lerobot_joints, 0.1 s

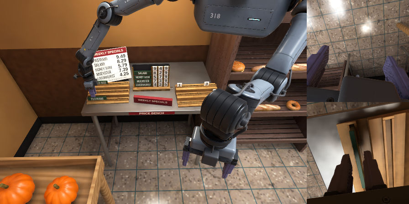R joints -7 70 -57 44 -26 22 -44, 96 -747 67, 0 0 -100, -93 -37 0, 22. L joints 38 -16 -19 75 -1 -115 26, 568 -3 391, 0 0 -100, 0 -100 0, 94. Torso joints 669. Base. Camera 852 -40 857, -69 -26 -68, -34 94 -2
{"right_j1.pos": -6.9, "right_j2.pos": 70.0, "right_j3.pos": -56.9, "right_j4.pos": 43.5, "right_j5.pos": -26.4, "right_j6.pos": 22.3, "right_j7.pos": -44.2, "right_grip.pos": 23, "left_j1.pos": 37.6, "left_j2.pos": -16.2, "left_j3.pos": -19.3, "left_j4.pos": 74.7, "left_j5.pos": -1.0, "left_j6.pos": -115.2, "left_j7.pos": 25.9, "left_grip.pos": 100, "t1.pos": 669.3, "forward.pos": 0.0, "left.pos": 0.0, "turn_left.pos": 0.0}

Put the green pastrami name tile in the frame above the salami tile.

{"right_j1.pos": -4.6, "right_j2.pos": 67.6, "right_j3.pos": -58.2, "right_j4.pos": 39.8, "right_j5.pos": -27.0, "right_j6.pos": 22.9, "right_j7.pos": -45.8, "right_grip.pos": 23, "left_j1.pos": 37.6, "left_j2.pos": -16.2, "left_j3.pos": -19.3, "left_j4.pos": 74.8, "left_j5.pos": -1.0, "left_j6.pos": -115.2, "left_j7.pos": 25.9, "left_grip.pos": 100, "t1.pos": 669.2, "forward.pos": 0.2, "left.pos": 0.2, "turn_left.pos": 0.0}
